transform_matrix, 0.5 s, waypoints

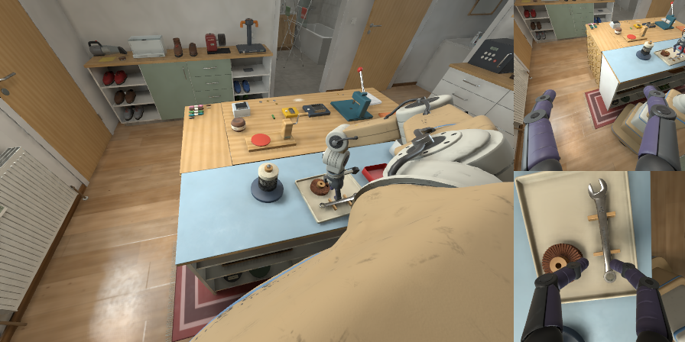R 180 -589 943, -13 -28 -95, -80 59 -6, 30, tips 0 -24 146, 0 23 147. L 296 491 1345, 55 -66 -51, -73 -68 8, 126, tips 0 75 146, 0 -74 147. Base. Head -42 48. Camera 56 -27 1585, 50 -46 -74, -67 -74 1
right matrix: -0.579 -0.805 -0.131 0.180 -0.757 0.590 -0.281 -0.589 0.303 -0.064 -0.951 0.943; gripper: 0.030; thumb: 0.000 -0.024 0.146; index: 0.000 0.023 0.147
left matrix: 0.399 -0.733 0.551 0.296 -0.329 -0.675 -0.660 0.491 0.856 0.082 -0.510 1.345; gripper: 0.126; thumb: 0.000 0.075 0.146; index: 0.000 -0.074 0.147
base: 0.000 0.000 0.000
head: -0.732 0.846

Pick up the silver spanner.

right matrix: -0.396 -0.898 -0.192 0.149 -0.808 0.440 -0.391 -0.630 0.436 0.000 -0.900 0.922; gripper: 0.031
left matrix: 0.398 -0.733 0.552 0.296 -0.329 -0.676 -0.659 0.491 0.856 0.081 -0.510 1.345
